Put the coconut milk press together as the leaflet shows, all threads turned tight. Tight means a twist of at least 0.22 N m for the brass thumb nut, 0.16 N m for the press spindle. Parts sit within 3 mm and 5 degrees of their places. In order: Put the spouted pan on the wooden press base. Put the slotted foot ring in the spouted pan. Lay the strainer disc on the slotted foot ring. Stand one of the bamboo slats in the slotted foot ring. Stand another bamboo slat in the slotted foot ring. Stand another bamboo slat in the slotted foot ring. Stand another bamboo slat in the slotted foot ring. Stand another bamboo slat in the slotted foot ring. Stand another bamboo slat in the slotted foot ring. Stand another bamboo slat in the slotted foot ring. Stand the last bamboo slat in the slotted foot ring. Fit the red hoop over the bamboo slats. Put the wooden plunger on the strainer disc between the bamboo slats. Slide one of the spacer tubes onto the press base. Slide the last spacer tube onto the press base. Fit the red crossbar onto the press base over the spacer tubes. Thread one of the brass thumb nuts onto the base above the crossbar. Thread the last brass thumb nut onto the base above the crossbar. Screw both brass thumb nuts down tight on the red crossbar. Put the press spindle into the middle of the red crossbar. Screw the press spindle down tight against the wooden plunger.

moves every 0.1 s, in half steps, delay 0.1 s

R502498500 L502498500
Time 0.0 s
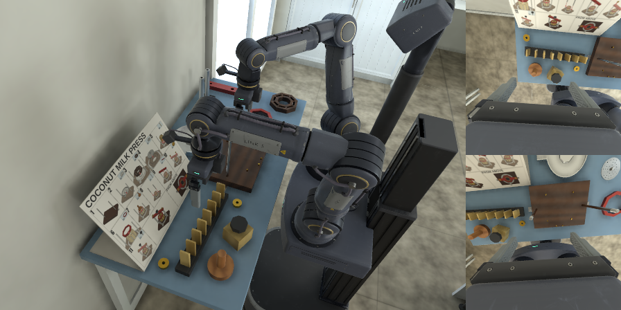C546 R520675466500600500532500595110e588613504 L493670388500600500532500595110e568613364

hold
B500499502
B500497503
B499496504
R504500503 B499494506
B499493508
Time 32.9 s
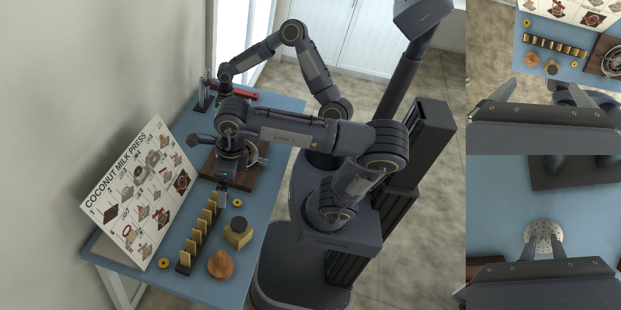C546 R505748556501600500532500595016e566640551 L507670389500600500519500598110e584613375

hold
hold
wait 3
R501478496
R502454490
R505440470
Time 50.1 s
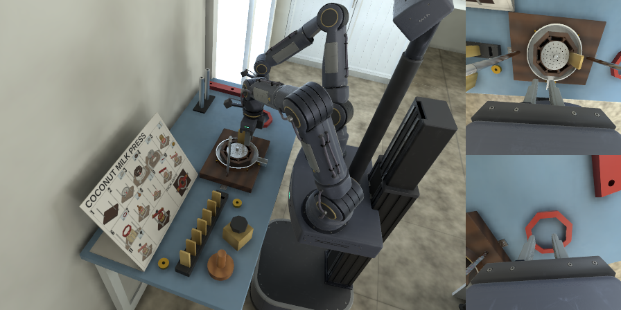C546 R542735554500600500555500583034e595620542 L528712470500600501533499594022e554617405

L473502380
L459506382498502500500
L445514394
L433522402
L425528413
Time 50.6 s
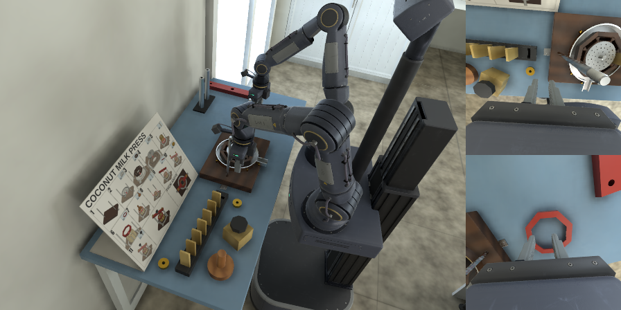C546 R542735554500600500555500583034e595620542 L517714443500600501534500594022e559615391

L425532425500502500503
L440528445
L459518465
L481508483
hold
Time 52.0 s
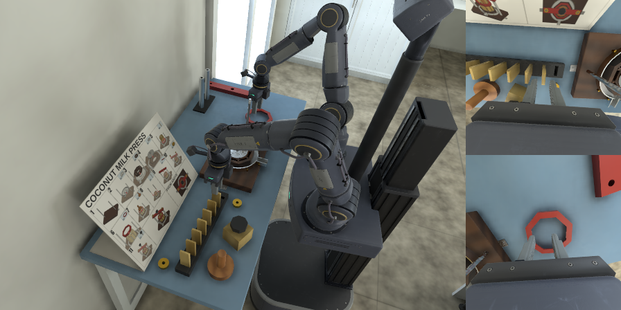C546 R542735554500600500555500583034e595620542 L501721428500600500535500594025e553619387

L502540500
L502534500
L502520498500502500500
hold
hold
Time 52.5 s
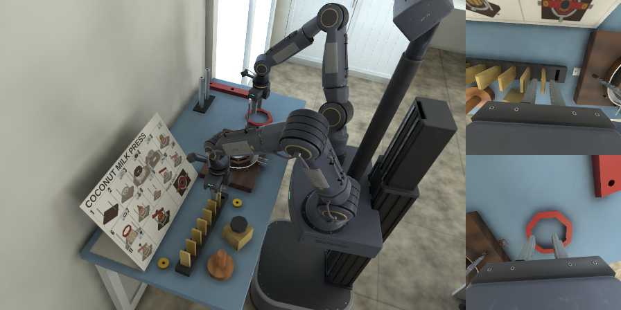C546 R542735554500600500555500583034e595620542 L501730428500600500536500593025e548621390

L502498500500500500475
hold
hold
L500498498
hold
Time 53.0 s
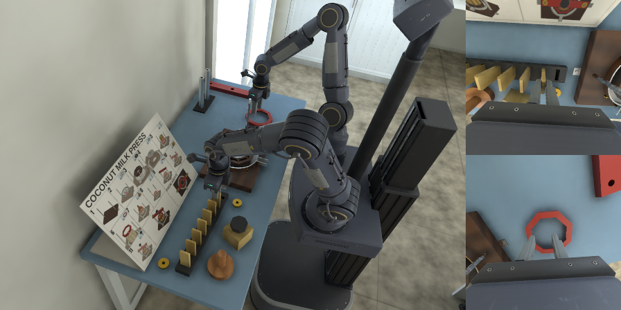C546 R542735554500600500555500583034e595620542 L501730428500600500536500593007e547621390

hold
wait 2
L502478498
L502458502500498500500
L495448515500494500500
L489446533500488500500
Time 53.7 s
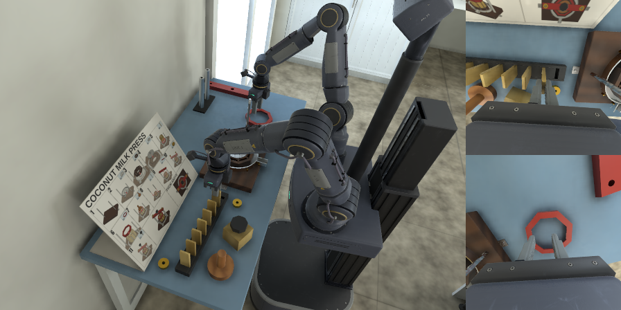C546 R542735554500600500555500583034e595620542 L501726428500600500535500594007e550620389

L482444558500480500500
L481442580500474500500
L489438593500470500500
L500438597500468502500
L514434602500466502500
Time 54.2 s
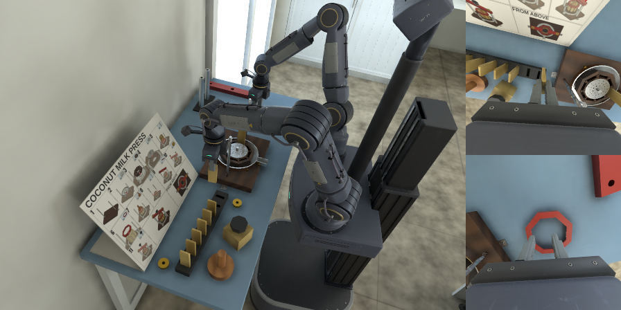C546 R542735554500600500555500583034e595620542 L497710445501600500516500599007e549619397

L526436600500468500500e498500550
L535446597502468500500e500502549
L540458592502468500500
L545476597500466500500
L546494599500464500500
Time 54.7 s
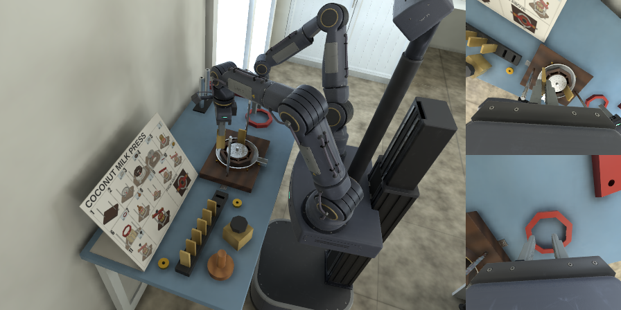C546 R542735554500600500555500583034e595620542 L504695472500600500486500599007e550619411

L541506594500466500500
L535508585502470500500
L524520563502478500500
L514534537502486502500
L507556517
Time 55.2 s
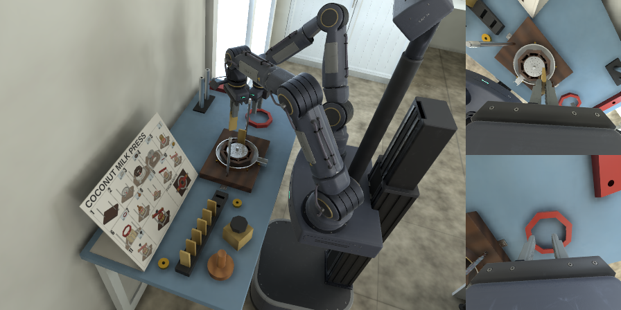C546 R542735555500600500555500583034e595620542 L514697496500600499458501591007e551623429

L503572505500498500500
L500566498
L501550496
L501526496
hold
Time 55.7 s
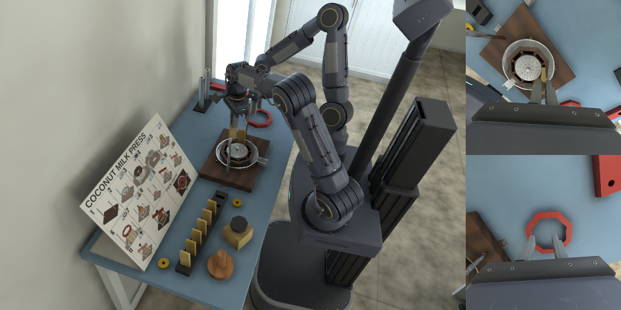C546 R542735554500600500555500583034e595620542 L514713499500600499455501589007e548627434

hold
hold
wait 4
L502500498
L502506498
L503510496502500500500
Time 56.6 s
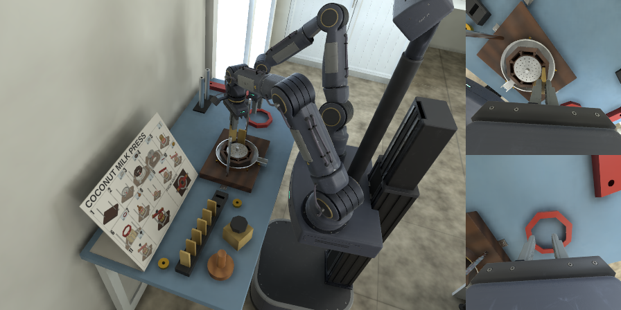C546 R542735554500600500555500583034e595620542 L514715499500600499455500589007e548627434

L501510496
L501508496
L502510498
L502510498
L502510498
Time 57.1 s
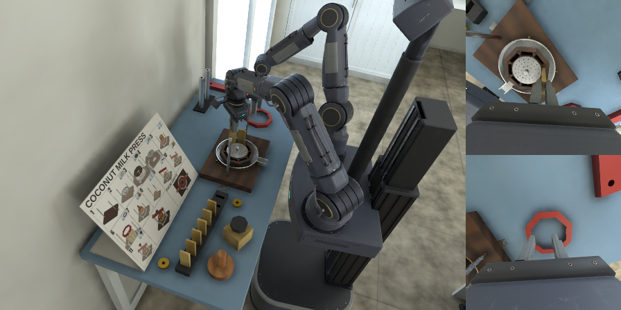C546 R542735554500600500555500583034e595620542 L514718499500600500455500589007e547627434

L500510498
L500510498
L502510498
L502510498
L500510498
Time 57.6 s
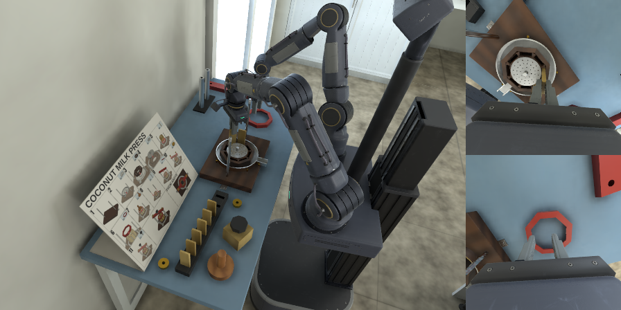C546 R542735554500600500555500583034e595620542 L514721499500600500455500589007e547628435

hold
hold
hold
hold
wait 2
L502498498
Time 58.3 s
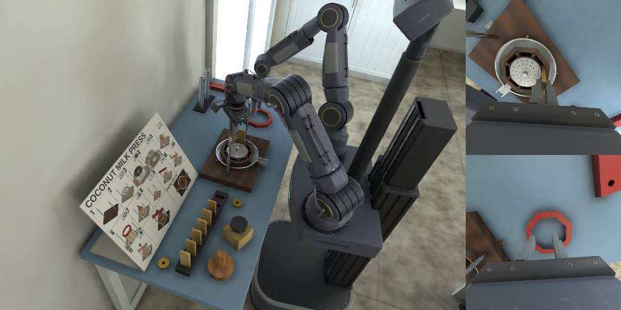C546 R542735554500600500555500583034e595620542 L514722499500600500455500589007e546629436

hold
hold
hold
L500498498500500500515
hold
hold
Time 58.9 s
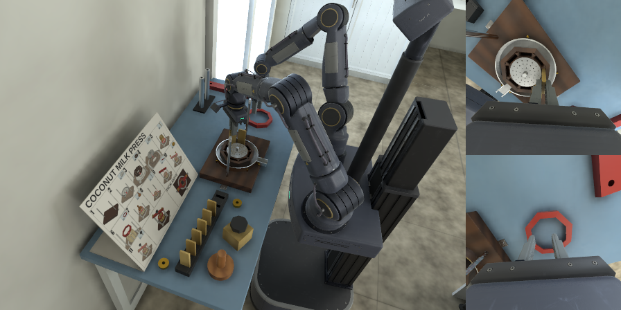C546 R542735554500600500555500583034e595620542 L514721499500600500455500589007e547629436

hold
hold
hold
hold
hold
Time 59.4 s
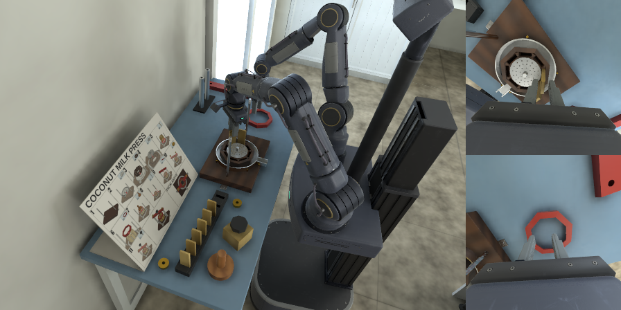C546 R542735554500600500555500583034e595620542 L514721499500600500455500589022e546629436

hold
hold
L503478496
L501458496
L494452487502504500500
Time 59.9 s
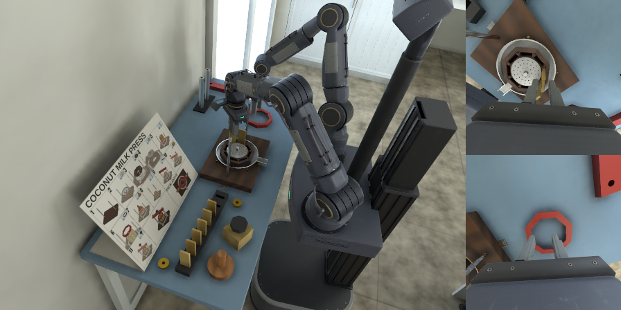C546 R542735554500600500555500583034e595620542 L514718499500600500455500589022e547628435

L482458473500510500500
L464468449500518500500
L451480427500524500500
L448484400500530500500
L458488388500534500500
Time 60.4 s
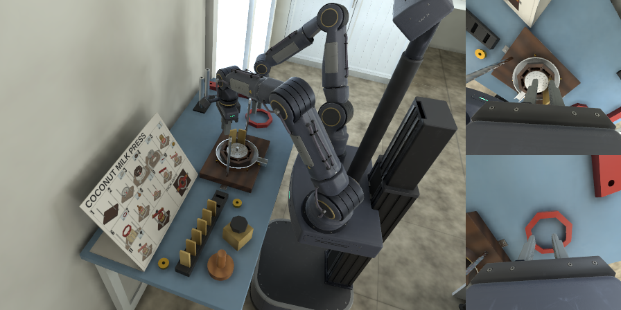C546 R542735554500600500555500583034e595620542 L504710483500600501472499596022e545624422

L470492377500536500500
L482496373500536500500
L493500373500536500500
L501504372500536500500
L503518381498534500500
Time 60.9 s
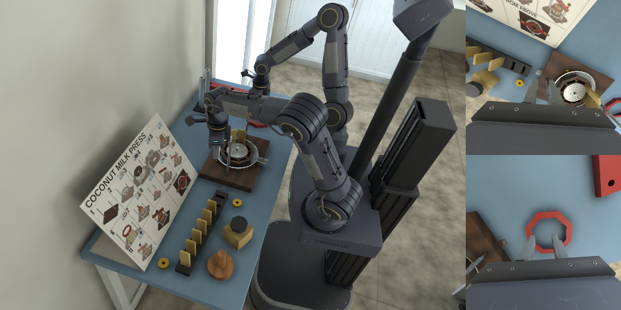C546 R542735554500600500555500583034e595620542 L499709453500600501503499600022e548620402

L503532385498532500500
L500542392500530500500
L499544398500528500503
L497538418498522502500
L497526447498516502500
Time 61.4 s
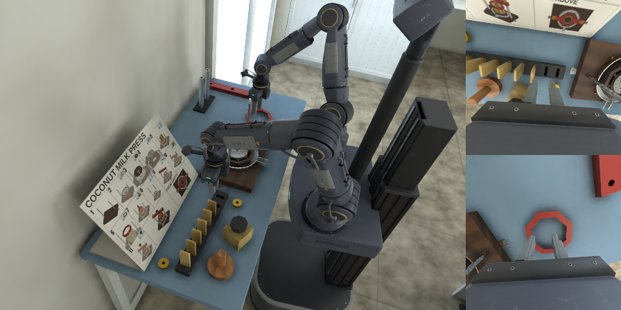C546 R542735554500600500555500583034e595620542 L498719424500600501530499595022e553619387

L498512473500508500500
hold
hold
hold
hold
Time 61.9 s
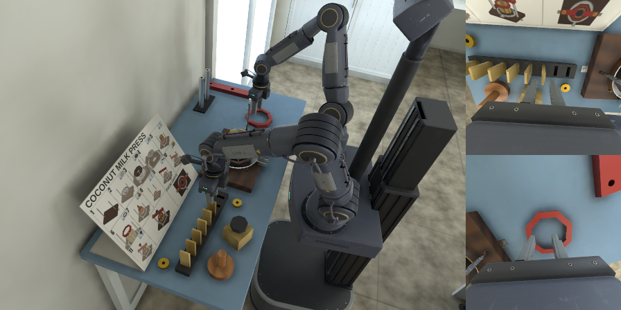C546 R542735554500600500555500583034e595620542 L498721419500600501535499594025e554619384

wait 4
L500516500
L500534500498500500500
L500540498
L502534500
L502520498
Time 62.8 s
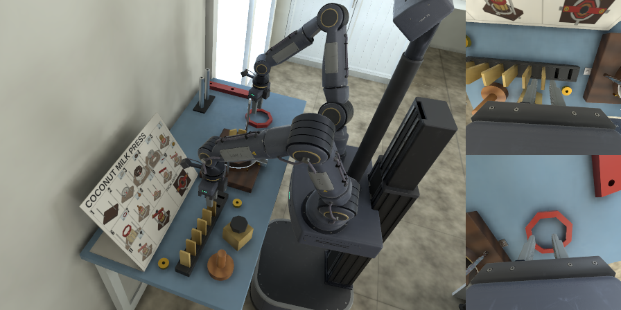C546 R542735554500600500555500583034e595620542 L497727419500600500535500594025e550621386

L502506498
hold
L502498500500500500475
hold
hold
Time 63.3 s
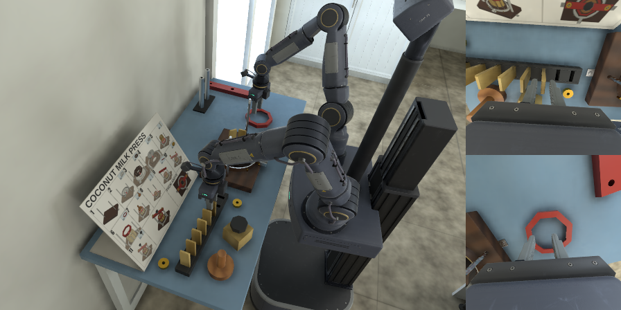C546 R542735554500600500555500583034e595620542 L497730419500600500535500594024e548621386

hold
hold
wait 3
L502476498
L504456503500502500500
L511452518500506500500
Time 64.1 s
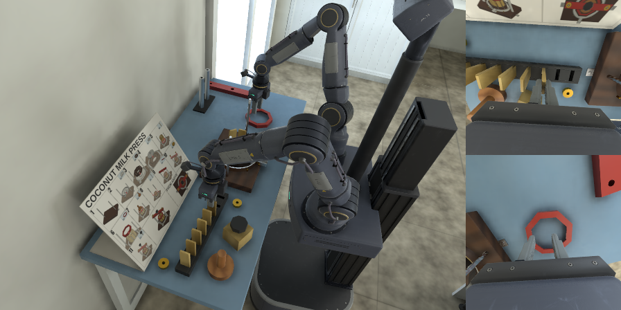C546 R542735554500600500555500583034e595620542 L497728419500600500535500594007e549621386

L522458536500512500500
L537460561500518500500
L551460581502524500500
L566460592500528500500
L572460593500530500500
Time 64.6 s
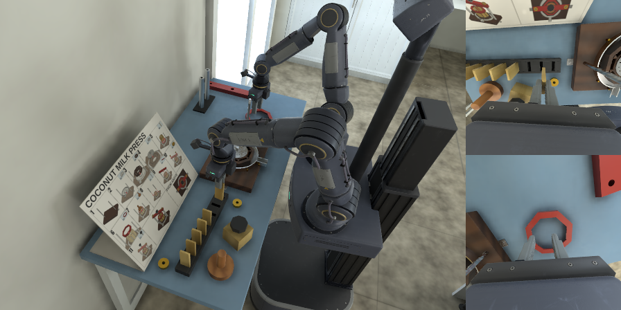C546 R542735554500600500555500583034e595620542 L505716432500600500548500588007e556617387

L571460597502532500500
L571460599502532498500
L566460602500530498500
L560460605500530500500e480504545
L545462609502532500500
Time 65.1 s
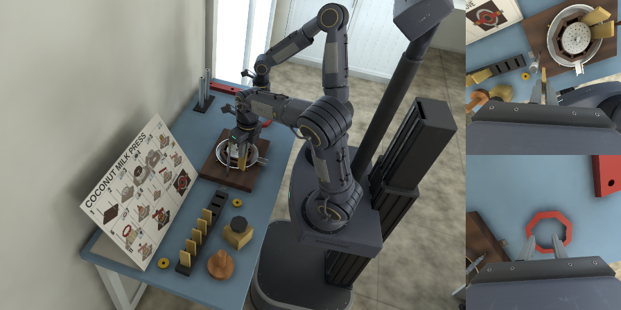C546 R542735554500600500555500583034e595620542 L524706458500600500571500571007e558615395

L532462611502532500500
L519466607500528500500
L507474594500524500500
L499494567502518500500
L497516542502512500500
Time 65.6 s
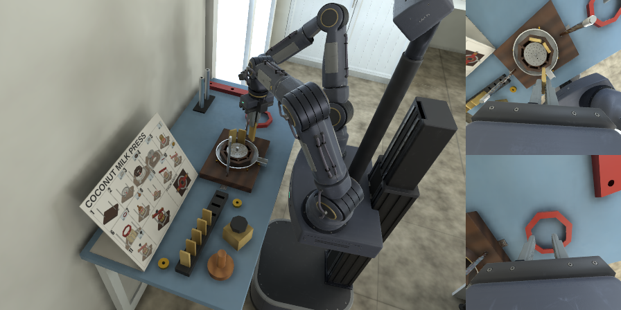C546 R542735554500600500555500583034e595620542 L531697487500600499587500549007e551619413

L499546518
L499570504
L500568498
L501554496
L503530496
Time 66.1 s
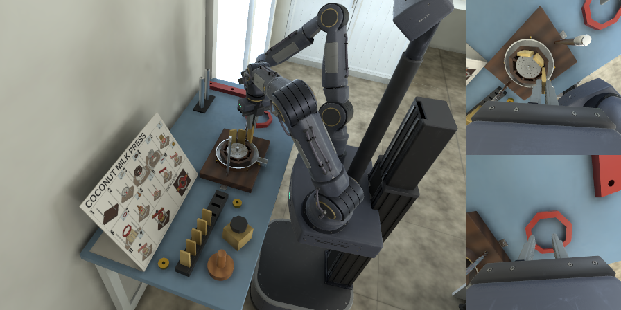C546 R542735554500600500555500583034e595620542 L531709493500600500590500544007e546623421

hold
hold
hold
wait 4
L500502498
L500506498
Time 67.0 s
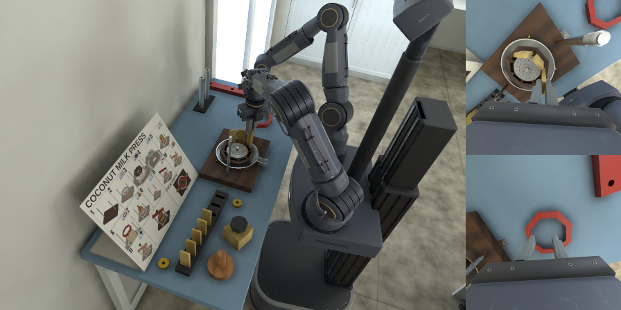C546 R542735554500600500555500583034e595620542 L531713493500600500589500545007e545624422

L500510498
L500510498
L500510498
L500510498
L500510498
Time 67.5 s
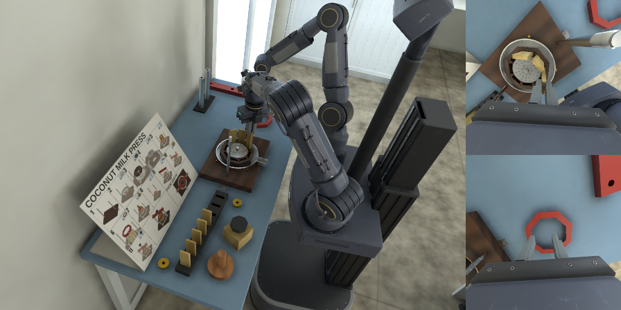C546 R542735554500600500555500583034e595620542 L531716493500600500590500545007e544625423

L500510498
L500510498
L502510498
L502510498
L502510500
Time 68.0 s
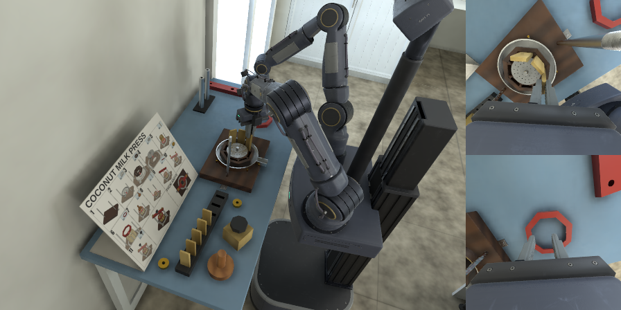C546 R542735554500600500555500583034e595620542 L530719493500600500589500545007e544626424

L502510500
L500510498
hold
hold
hold
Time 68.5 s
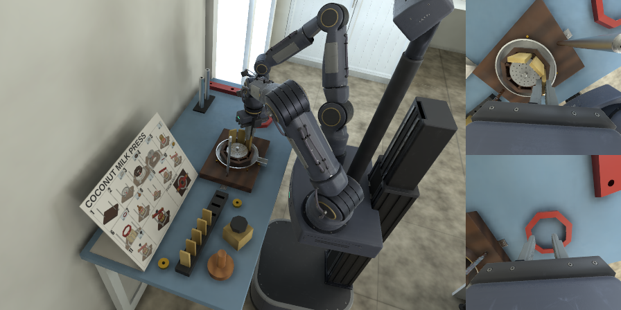C546 R542735554500600500555500583034e595620542 L530721494500600500589500545007e543627425

L500502498500500500515
hold
hold
hold
hold
hold
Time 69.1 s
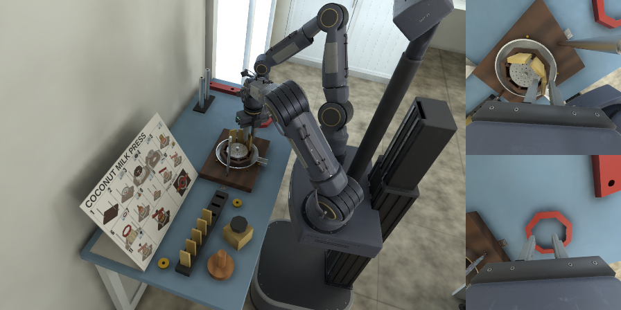C546 R542735554500600500555500583034e595620542 L530722494501600500589500545022e543627425

hold
hold
L502476498
L505454495
L505452485500498502500
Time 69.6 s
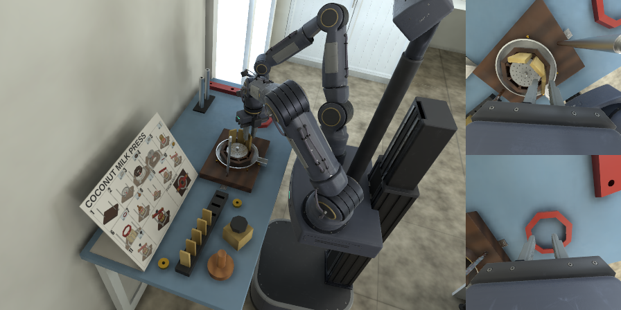C546 R542735554500600500555500583034e595620542 L530720494500600500589500545022e543626425

L503460468500494502500
L502470441500486500500
L502478415500480500500
L493482397500478500500
L482484388500474500500
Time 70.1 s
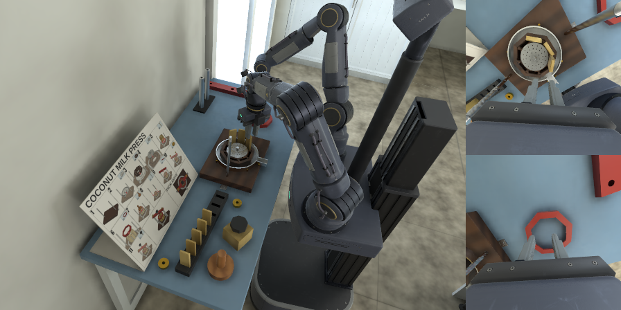C546 R542735554500600500555500583034e595620542 L531710479499600500584500554022e551618408

L469492383500472500500
L460502388500474500500
L451512395500474500500
L442520395500472500500
L438524398498472500500
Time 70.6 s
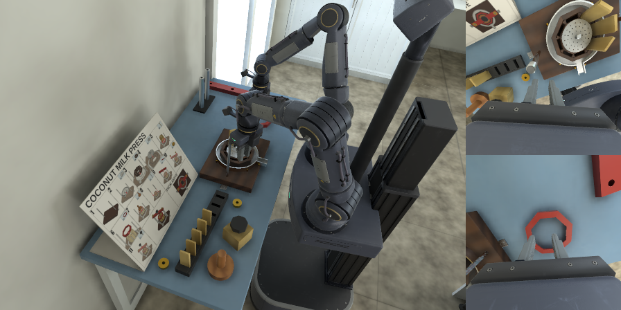C546 R542735554500600500555500583034e595620542 L519710449499600501567500574022e559616390

L435524402498474500500
L435524402500474500500
L435522402500474500500
L443522403500474500500
L450520413500476502503
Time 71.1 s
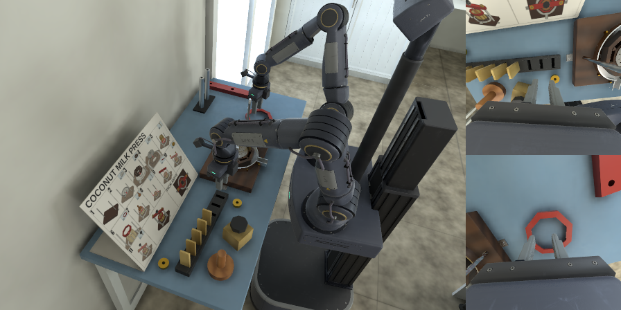C546 R542735554500600500555500583034e595620542 L503716425500600501549499587022e557617385

L464516433500482502500
L476510451498488502500
L490504476
L499500492500498500500
hold
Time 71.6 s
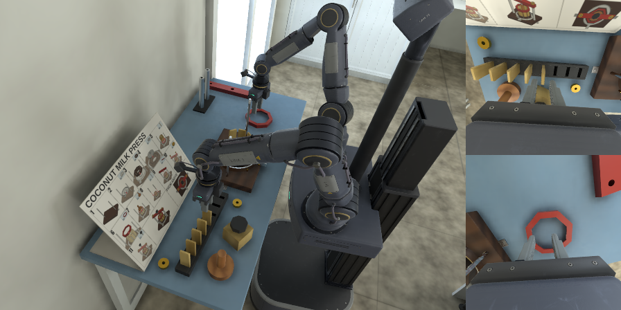C546 R542735554500600500555500583034e595620542 L494720409500600500536500593025e554619382

hold
hold
hold
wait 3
L502520500
L502538500
